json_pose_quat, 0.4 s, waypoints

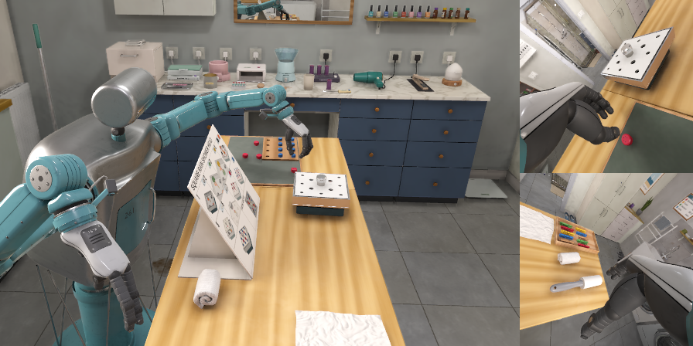R 465 -553 1072, 0 0 -100, 87 -50 0, 96, tips 15 -12 123, 21 106 124, 4 106 125. L 579 452 928, 0 0 -100, -97 24 0, 26, tips 15 -26 124, 24 -67 126, 6 -68 125. Base. Camera 836 -1047 1588, -23 87 -44, 97 26 1
{"right": {"position": [0.465, -0.553, 1.072], "rotation": [0.000, 0.866, 0.500, 0.000], "gripper": 0.096, "thumb": [0.015, -0.012, 0.123], "index": [0.021, 0.106, 0.124], "middle": [0.004, 0.106, 0.125]}, "left": {"position": [0.579, 0.452, 0.928], "rotation": [0.000, 0.617, -0.787, 0.001], "gripper": 0.026, "thumb": [0.015, -0.026, 0.124], "index": [0.024, -0.067, 0.126], "middle": [0.006, -0.068, 0.125]}, "base": [0.000, 0.000, 0.000]}

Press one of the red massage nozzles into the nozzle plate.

{"left": {"position": [0.567, 0.470, 0.889], "rotation": [-0.001, 0.640, -0.768, 0.002], "gripper": 0.028, "thumb": [0.015, -0.025, 0.124], "index": [0.024, -0.069, 0.125]}}
